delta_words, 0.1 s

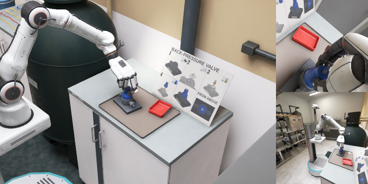R -42 1083 1512, 1 100 0, 75 -1 -66, 27, tips 22 43 176, 33 91 178, 9 92 177, -14 61 80, -31 59 73. Camera 2055, 1 59 81, 100 -2 0

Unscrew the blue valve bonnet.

R up 1 near 2 ccw 24 tipright 1 close 15t504537486i497481494m499483492r500500500l501500500
